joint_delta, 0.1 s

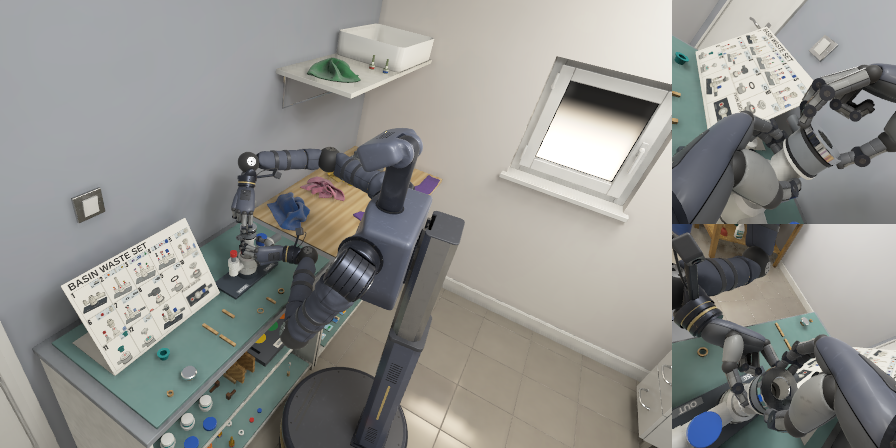R joints 86 28 -85 79 120 -78 -68, 524 -48 247, 0 0 -100, -43 90 0, 51, tips 15 14 124, 24 79 125, 6 79 125, -10 40 60, -21 40 54. L joints 21 1 -69 96 -65 -90 165, 518 -47 185, 94 -34 -9, -34 -94 0, 36, tips 15 -22 124, 24 -73 125, 6 -73 125, -10 -43 56, -22 -42 51. Torso joints 727. Base. Camera -96 983 1131, 23 -79 -57, -92 -37 14

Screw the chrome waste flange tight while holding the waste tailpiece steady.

R522573462630411670779485t501518498i499491499m500490498r500501497l500500498 L499500500500499499500486t501483496i499509498m500508498r500501500l501501501 B500500500
